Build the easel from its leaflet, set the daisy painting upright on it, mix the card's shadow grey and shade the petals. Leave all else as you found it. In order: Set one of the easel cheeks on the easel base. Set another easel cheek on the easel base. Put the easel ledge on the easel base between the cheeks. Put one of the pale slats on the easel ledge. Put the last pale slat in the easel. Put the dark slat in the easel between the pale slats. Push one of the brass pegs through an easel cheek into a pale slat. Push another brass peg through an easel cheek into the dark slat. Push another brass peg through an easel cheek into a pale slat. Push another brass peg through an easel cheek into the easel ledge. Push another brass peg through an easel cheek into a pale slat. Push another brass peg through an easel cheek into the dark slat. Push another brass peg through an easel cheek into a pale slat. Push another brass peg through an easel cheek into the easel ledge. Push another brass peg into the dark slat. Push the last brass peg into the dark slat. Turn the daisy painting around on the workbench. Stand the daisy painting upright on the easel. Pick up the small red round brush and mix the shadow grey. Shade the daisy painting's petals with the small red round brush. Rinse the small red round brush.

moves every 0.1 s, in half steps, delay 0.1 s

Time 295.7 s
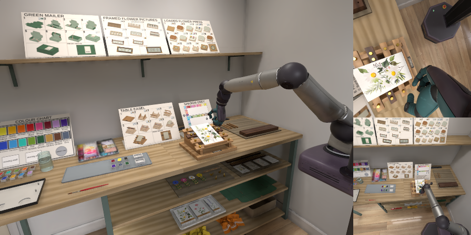C516 R549586533435559548553580473010t518529606i517565608m506543574r490540566l479539560e610516438

R483486510504458484500
R484490509504458484500
R484492509504458482500
R482494508502460482500
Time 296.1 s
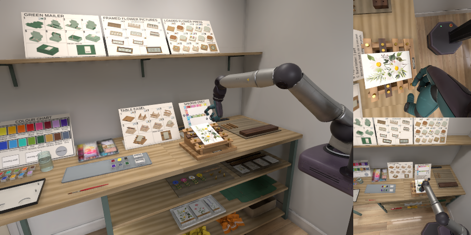C516 R545583534431566531566574489010t518529606i517565608m506543574r490540566l479539560e609517444

R482496508504458482500
R481496510504458484500
R479496510504458484500
R479496510502458484500
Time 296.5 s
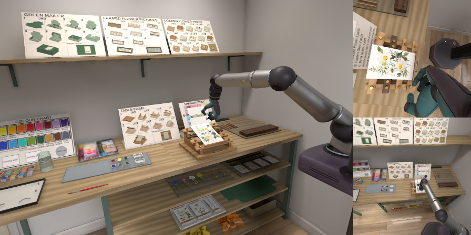C516 R542582535433572515574567508010t518529606i517565608m506543574r490540566l479539560e607520450

R478496507502458482500
R480496508504458482500
R480496508504462484500
R486498505502472490500
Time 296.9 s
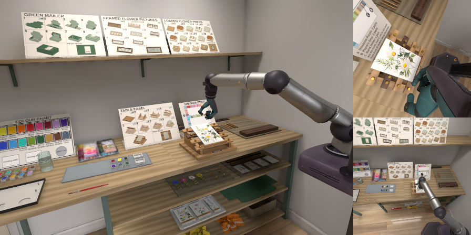C516 R538582537439579500576559528010t518529606i517565608m506543574r490540566l479539560e605524457

hold
hold
hold
hold
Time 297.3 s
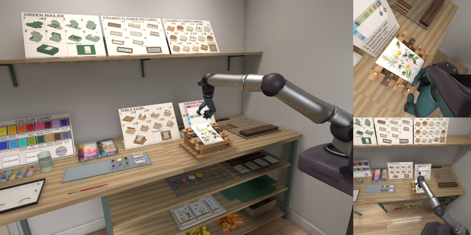C516 R536582537443582493575555538010t518529606i517565608m506543574r490540566l479539560e604527460

hold
B500502500
B500506500
B500511500
B500517500
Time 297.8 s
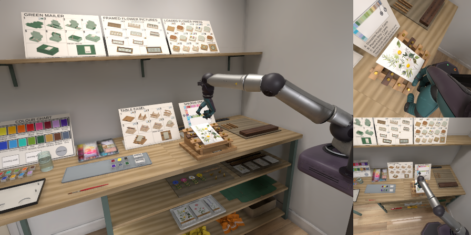C516 R535582537443582493575555537010t518529606i517565608m506543574r490540566l479539560e603527460

B499524500
B499530500
B499536500
B500540500
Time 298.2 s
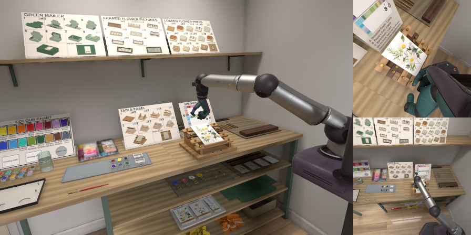C516 R525582532443582493575555537010t518529606i517565608m506543574r490540566l479539560e594527456

B499545499
B499550499
B499554500
B499558500
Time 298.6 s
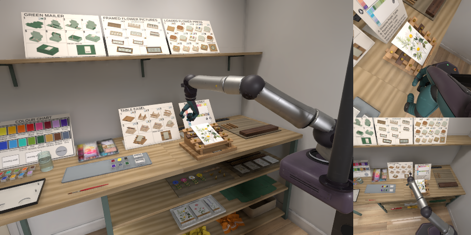C516 R507582524443582494575555537010t518529606i517565608m506543574r490540566l479539560e577527448

B499561500
B499564499
B499566500
B498569499
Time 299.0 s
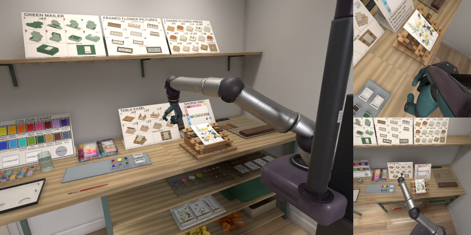C516 R483582514443582494575555537010t518529606i517565608m506543574r490540566l479539560e554527438

B498570500
B499571500
B499571500
B499570499
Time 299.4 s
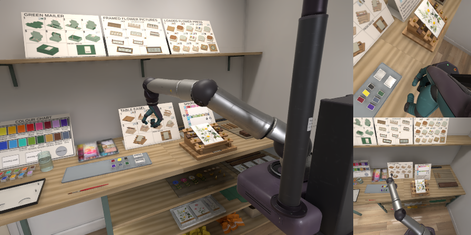C516 R456582502443582494575555537010t518529606i517565608m506543574r490540566l479539560e527527426

B498569499
B498568500
B499567500
B499564500
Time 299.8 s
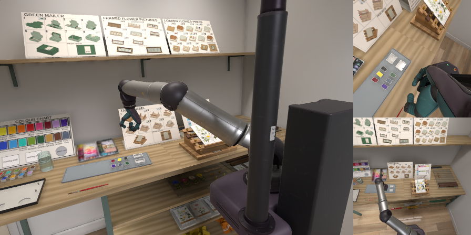C516 R430582490443582494575555537010t518529606i517565608m506543574r490540566l479539560e501527414

B499561499
B499558499
B499554500
B499550500
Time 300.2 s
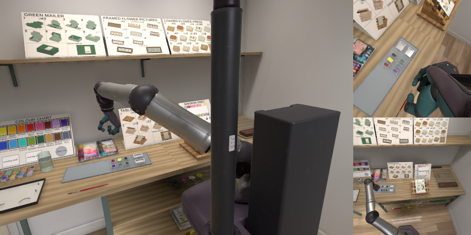C516 R407582480443582494575555537010t518529606i517565608m506543574r490540566l479539560e477527404

B499545500
B499540499
B499535500
B499529500
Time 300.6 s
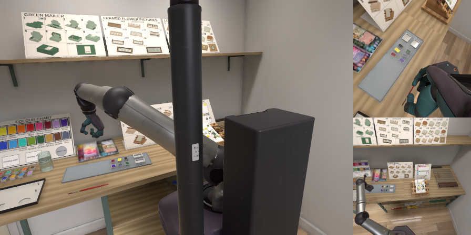C516 R390582473443582494575555537010t518529606i517565608m506543574r490540566l479539560e459527396

B500523500
B500517500
B500512500
hold
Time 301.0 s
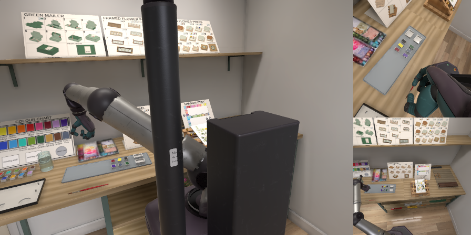C516 R381582469443582494575555537010t518529606i517565608m506543574r490540566l479539560e450527392

hold
hold
hold
hold
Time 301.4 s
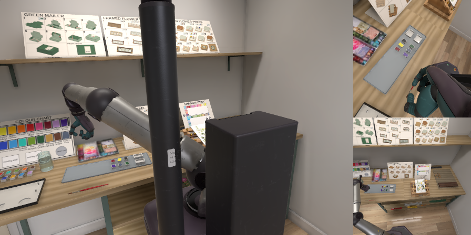C516 R381582469443582494575555537010t518529606i517565608m506543574r490540566l479539560e448527391

R503498497505486497500
R508496494510472494500
R508496492514462493500e496494470
R508496490516460491500e493498466
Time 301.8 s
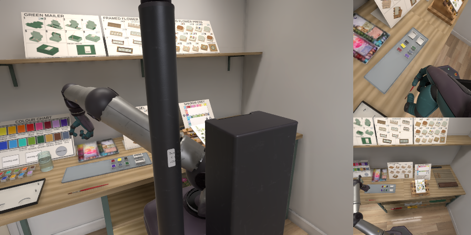C516 R381582468445583491572552546010t518529606i517565608m506543574r490540566l479539560e448526390

R506496491516458491500e493500466
R506496491516458491500
R508496492516458491500e497496469
R508498490516460491500e493500466
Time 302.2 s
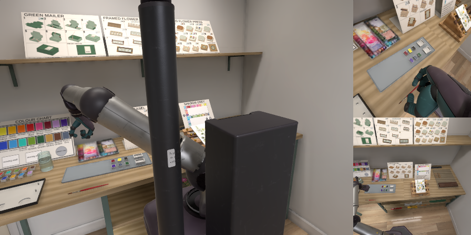C516 R382582467453587486560543567010t518529606i517565608m506543574r490540566l479539560e448525384

R506498491516460491500
R506500491514460491500
R506500493514458491500e502496474
R506500491514458491500e496502470
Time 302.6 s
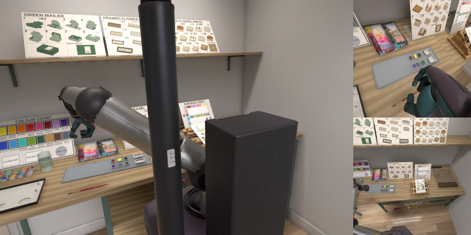C516 R383582465461591484544534583010t518529606i517565608m506543574r490540566l479539560e448524379

R506502491516458491500e499500469
R507508489516460493500e503494470
R511538486517460498500
R515568481516460500500
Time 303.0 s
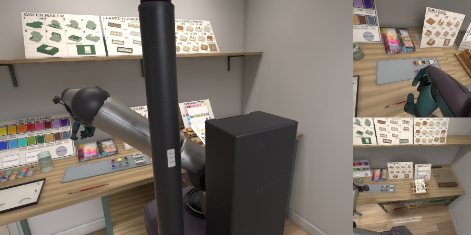C516 R384584464470594483523524594010t518529606i517565608m506543574r490540566l479539560e448524374

R517594477518458502500
R517604477518458504500
R519606478518458504500
R519608480518460504500e515480524
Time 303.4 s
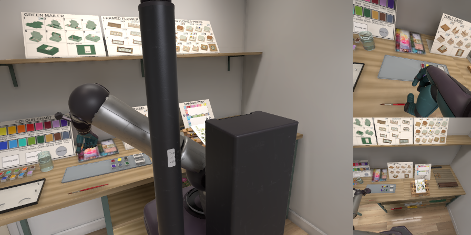C516 R387600460473595485498515599010t518529606i517565608m506543574r490540566l479539560e450521369

R517608479518460504500e518476547
R517608481518460504500e522476575
R514602483516466504500e524482594
R513598487512474503500e520494603
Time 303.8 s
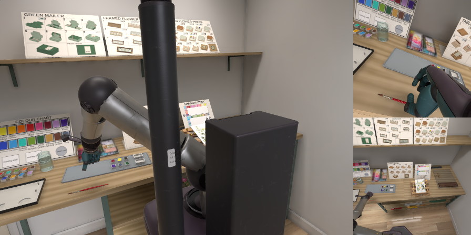C516 R389619457474596489474504596010t518529606i517565608m506543574r490540566l479539560e453517376

R508590490508484502500
R503580495
R503556497
hold
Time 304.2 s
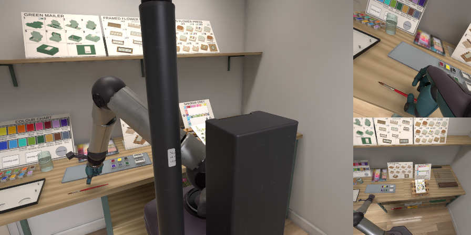C516 R390634456475596490465500594010t518529606i517565608m506543574r490540566l479539560e454518391

R502506498500500502500
R504498499
hold
hold
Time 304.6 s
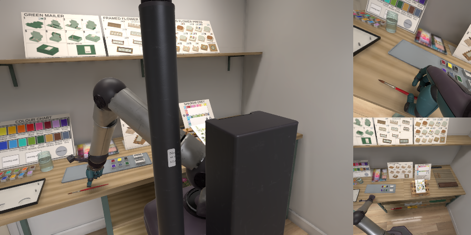C516 R390637456474596490465500594010t518529606i517565608m506543574r490540566l479539560e454520394

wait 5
R504516499
R504532499500500498500
R504540499
R502534500
